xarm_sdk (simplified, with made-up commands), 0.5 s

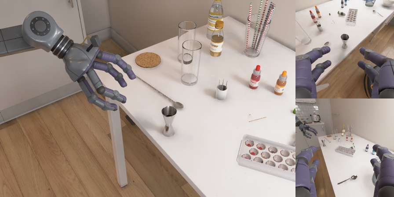R 623 -369 272, 47 85 -23, 88 -48 1, 151, tips 22 -87 176, 22 87 176, -22 87 176, -22 -87 176. L 527 321 147, 53 -55 -64, -72 -70 0, 79, tips 22 49 176, 22 -49 176, -22 -50 176, -22 49 176. Camera 219 -294 725, 40 63 -67, 83 -56 -2
right.set_servo_cartesian([623.4, -368.7, 271.9, 176.5, -76.8, 64.9])
right.set_gripper_position(850)
right.move_thumb(22.1, -87.4, 176.0)
right.move_index(22.1, 87.2, 176.1)
right.move_middle(-22.1, 87.2, 176.1)
right.move_ring(-22.1, -87.2, 176.1)
left.set_servo_cartesian([526.9, 321.3, 146.6, -179.7, -50.0, -46.1])
left.set_gripper_position(444)
left.move_thumb(22.1, 49.0, 176.2)
left.move_index(22.1, -49.2, 176.2)
left.move_middle(-22.1, -49.6, 175.8)
left.move_ring(-22.1, 49.1, 176.1)

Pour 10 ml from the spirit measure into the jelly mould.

finish()
